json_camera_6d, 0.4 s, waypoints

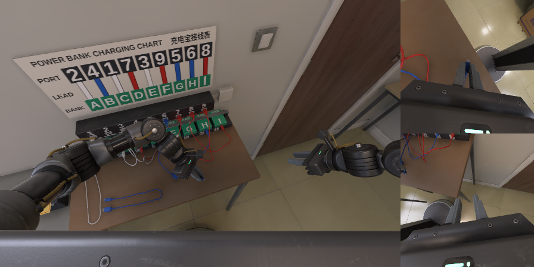R 350 92 671, -40 10 91, 73 -57 38, 27. L -2 176 737, 52 66 55, -41 75 -51, 11. Base. Head 0 56. Camera 771, 0 -56 -83
{"right": {"position": [0.350, 0.092, 0.671], "rotation": [-0.554, -0.818, -0.157, 0.730, -0.567, 0.382], "gripper": 0.027}, "left": {"position": [-0.002, 0.176, 0.737], "rotation": [0.751, -0.035, -0.659, -0.413, 0.754, -0.511], "gripper": 0.011}, "base": [0.000, 0.000, 0.000], "head": [0.002, 0.978]}

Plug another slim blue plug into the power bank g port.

{"right": {"position": [0.351, 0.092, 0.672], "rotation": [-0.554, -0.818, -0.156, 0.730, -0.567, 0.382], "gripper": 0.027}, "left": {"position": [-0.002, 0.161, 0.733], "rotation": [0.827, -0.246, -0.505, -0.092, 0.827, -0.554], "gripper": 0.000}, "base": [0.000, 0.000, 0.000], "head": [0.002, 0.978]}
